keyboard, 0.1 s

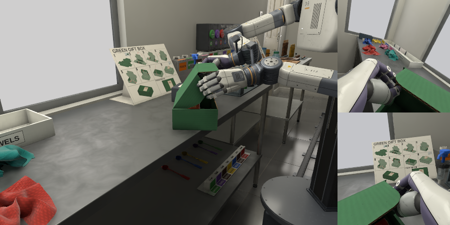R 134 188 1031, -72 66 -22, -49 -25 84, 0, tips 18 40 124, 21 60 127, 5 51 123, -12 48 121, -27 51 109. L 118 188 811, -74 47 47, 63 25 74, 2, tips 18 -42 123, 21 -64 126, 3 -55 126, -12 -51 121, -28 -54 109. Base. Camera 348, -1 33 94, 100 2 0

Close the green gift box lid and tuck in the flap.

R> d4 f8 j1 L> d4 f8 s1 j1 x2 thumb 0 1 1 middle 0 1 -1
